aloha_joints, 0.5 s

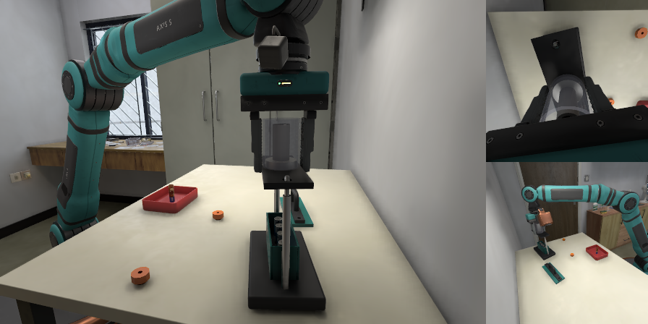R joints 15 26 59 0 94 -124, 883 -221 1011, 0 0 -100, -94 -33 0, 55. Camera 961 -565 1090, -36 91 -22, 93 36 -2
[0.263, 0.458, 1.036, 0.000, 1.642, -2.171, 0.50]

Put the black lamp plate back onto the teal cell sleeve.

[0.263, 0.454, 1.070, 0.000, 1.612, -2.170, 0.41]
